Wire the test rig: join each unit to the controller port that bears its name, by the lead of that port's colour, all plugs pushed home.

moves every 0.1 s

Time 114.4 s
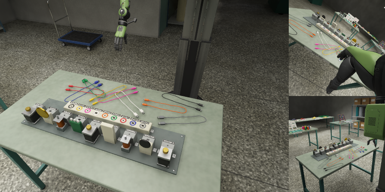C541 R459642559500600500468500405096t515488623i521606624m504606625r487607622e476537626

hold
Rm500498500
Ri498500500m500481499r500489501
Ri496500500m500456485r500458494
Ri495500500m502444462r502436467
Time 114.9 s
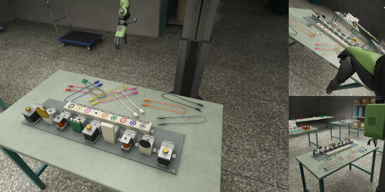C541 R459642559500600500468500405087t515488623i518605624m504574619r487580621e476537626

Ri496500500m502457456r503447447
Rm502480467r502475456
Rr501495477
Rm500498493r500499493
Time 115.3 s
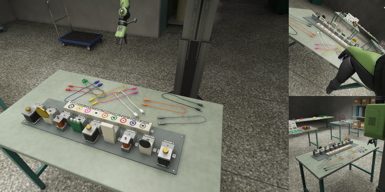C541 R459642559500600500468500405071t515488623i515605624m506543578r490539571e476537626

Rt500501500i500497501m500500495r500500495
R500502502499505499500t500509501i500486501r500501496
R499504504498512499500t500512501i500484499
R499507507496519498500t500514500i500486496
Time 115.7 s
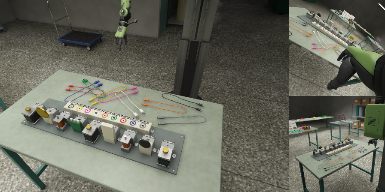C541 R458644560501600498457499410054t515497624i516590624m506543574r490540566e477539628

R500510510495525497500t500512494i500488485
R500511512495528496500t500513487i501488484
R501511511495528496500t501512484i501490488
R501511511495528496500t501511487i501490495
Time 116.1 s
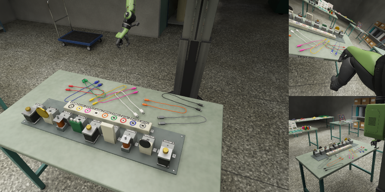C541 R459648565504599489424496435031t516514611i516576608m506543574r490540566e483549638

R501511511495529496500t501513493i501490499
R501511511495529497500i501495500
R502511511495529497500t500504499i500496500
R503511511495529497500
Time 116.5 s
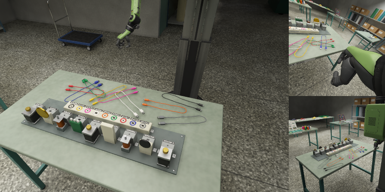C541 R459653570503598479403497474017t517524606i517568608m506543574r490540566e491561644

R503511511496529497500t500499500i500498500
R503510511496528498500t500502500
R504510511496529498500t501503500
R504510511497529498500t500501500i500497499
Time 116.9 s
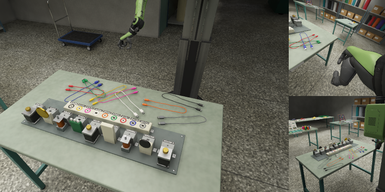C541 R460657574497596474401500513015t517525606i517567608m506543574r490540566e500572645

R505509511498529499500t501507498i502491497m500500498r500500498
R506508511498529499500t500503500i500497499m501500500r500500499
R506508511499529499500t500501501i499503501m500500501r500500501
R507508512500529500500t500498501i499506502r500500501
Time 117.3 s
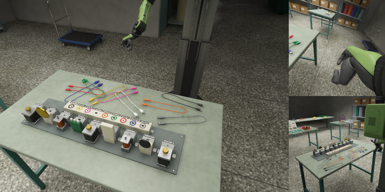C541 R462662579485596475419503558011t517528606i518565607m506543574r490540566e507583642

R508507511500529500500
R508506511501529501500i500501500
R509505511502529502500
R510503511504529502500
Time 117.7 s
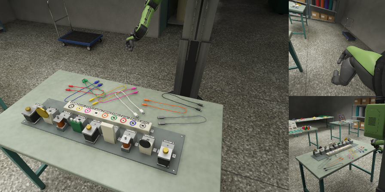C541 R466664585475596485452500588013t517527606i517567608m506543574r490540566e513592635

R511502511505529503500
R511502509505526503500
R510501507505521503500
R507500504504513502500
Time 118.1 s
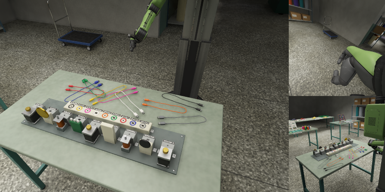C541 R470665589469595501483493598013t517527606i517567608m506543574r490540566e517598626

hold
R501500500500501500500
R500500500500500500500
hold
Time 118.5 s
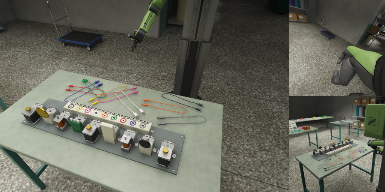C541 R471665589468595504488492599013t517527606i517567608m506543574r490540566e517599625

B502500497
B506500491
B513500481
B519500471
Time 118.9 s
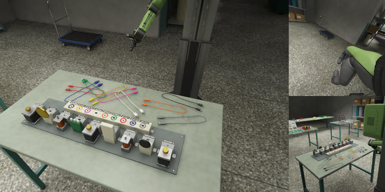C541 R469665590468595505490492599013t517527606i517567608m506543574r490540566e517599625

R500500499 B525499462
B531499454
B537498447
B541498440
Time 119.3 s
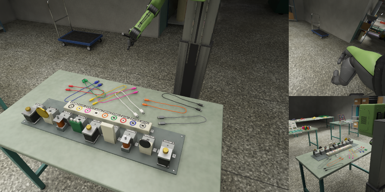C541 R464664596469595509503492600013t517527606i517567608m506543574r490540566e515599624

R499501500 B544497434
B548497429
B551496426
B553496423
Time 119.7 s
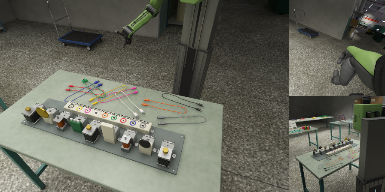C541 R457665609472595516528492596013t517527606i517567608m506543574r490540566e514599623

B554496421
B555496420
B555496420
B554496421
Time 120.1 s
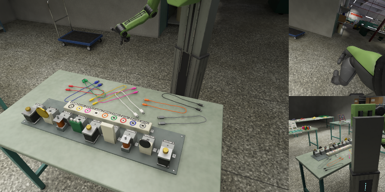C541 R452665622477595522550492586013t517527606i517567608m506543574r490540566e511599623

B552496424
B550496427
B547496432
B543497438
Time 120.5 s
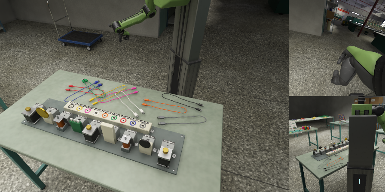C541 R451665634482595526566492575013t517527606i517567608m506543574r490540566e509599623

B539497445
B534498452
R501499500 B528498460
B522498468
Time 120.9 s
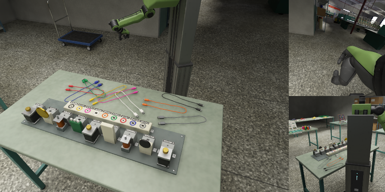C541 R451665643487595529577492563013t517527606i517567608m506543574r490540566e507599623

R501499500 B516499477
B510499486
R500499500
B501499500
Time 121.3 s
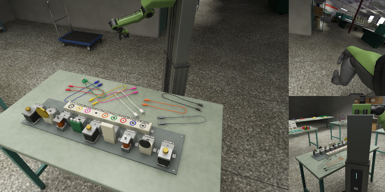C541 R451665645488595529579492560013t517527606i517567608m506543574r490540566e505599623

B500499507
B500499515
B500499523
R499500499 B500499530
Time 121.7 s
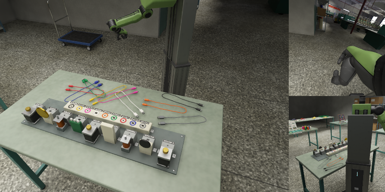C541 R445665641486595529576492565013t517527606i517567608m506543574r490540566e502599622

B500499536
B500499542
B500499549
R499500499 B500499555
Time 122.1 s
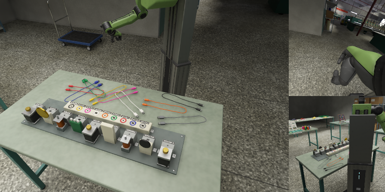C541 R432665628482595526566492574013t517527606i517567608m506543574r490540566e491599618

B500499559
B501499564
B501499569
B500499573
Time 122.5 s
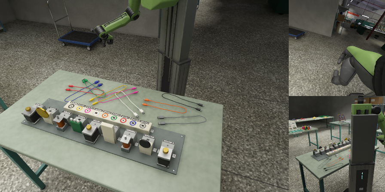C541 R416665607477595522550492586013t517527606i517567608m506543574r490540566e477599609

B500499576
B501499578
B501499581
B501499583
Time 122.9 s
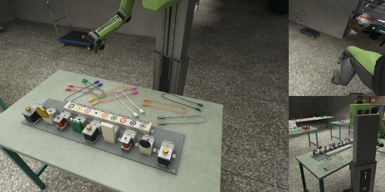C541 R404665583473595517532492595013t517527606i517567608m506543574r490540566e462599595

R500499499 B501499584
B501499585
B501499585
B501499583
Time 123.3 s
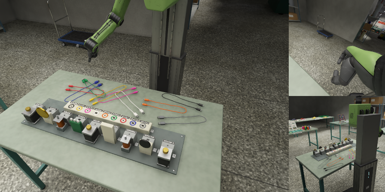C541 R397664545469595509503492600013t517527606i517567608m506543574r490540566e450599576

B501498582
B501498581
B501498579
B501498576
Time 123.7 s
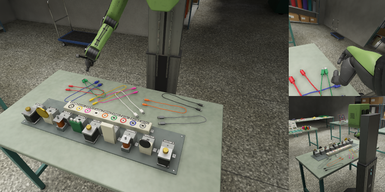C541 R399664513468595501479492597013t517527606i517567608m506543574r490540566e443599556

B502498572
B502498568
B501498565
B501498560
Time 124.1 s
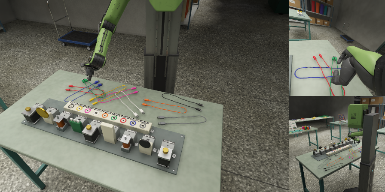C541 R407664487469595495460492591013t517527606i517567608m506543574r490540566e441599537

R500500501 B501498553
B501498548
B500498542
B500498536
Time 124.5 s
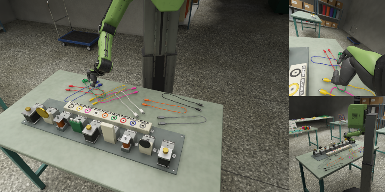C541 R415664471470595490447492585013t517527606i517567608m506543574r490540566e442599524

B500498529
B501498522
R500500501 B501498516
B500498510
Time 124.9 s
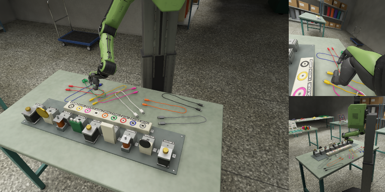C541 R419664464470595489442492581013t517527606i517567608m506543574r490540566e443599518

hold
hold
B500500500
R500503500e500504500
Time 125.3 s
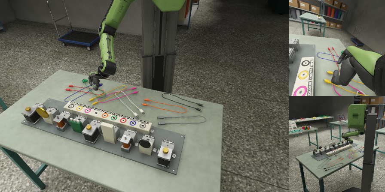C541 R420664464470595488442492581013t517527606i517567608m506543574r490540566e443599518

R500511500e500511500
R501519500e500518500
R501524500e501522499
R500527500e502524499
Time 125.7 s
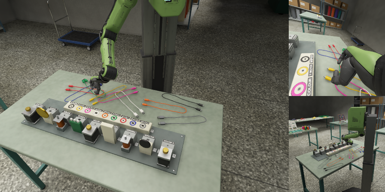C541 R420673464471595488442492581013t517527606i517567608m506543574r490540566e444606517

R500526499e501523499
R501523499e501522500
R501520500e500522500
R501515500e498519501
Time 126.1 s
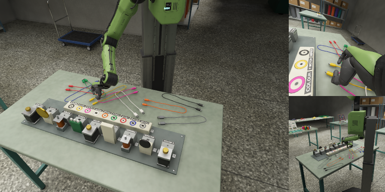C541 R420683464471595488442492581013t517527606i517567608m506543574r490540566e444616517

R500507500e499510501
R500501500
hold
hold
hold
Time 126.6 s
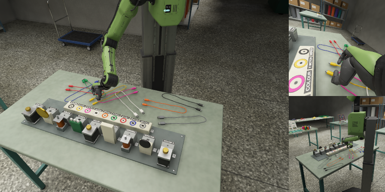C541 R420684464470595488442492581013t517527606i517567608m506543574r490540566e443619518

R498516498498501498500
R496530497497502497500t500504499i500496499m500500499r500500499
R495527497499501497500t500501500i500499500m500501500r501500500
R495518497500500498500t501505498i501495498m500500499r500500499
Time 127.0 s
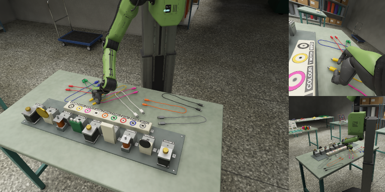C541 R418693463473595487443495582010t517529606i517565607m506543574r490540566e446620515

R497514498501500498500t500499500i500501500m500500501r500500501
R499512500501500498500
R500508500501500499500t500498501
R500505500501500499500t500499501
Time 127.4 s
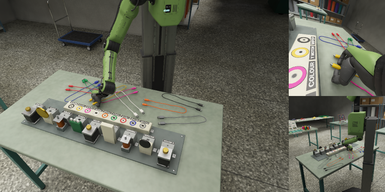C541 R418698462476596488443496582011t517529606i518566607m506543574r490540566e448621512

hold
hold
Rt499498502
hold
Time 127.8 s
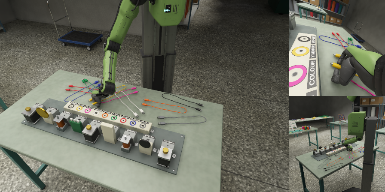C541 R418698462476596488443496582010t518530605i518566607m506543575r490540566e448622512

R499502501t499502502i500496500
Rt499503501
Ri500495500
Rt499502501i500495500
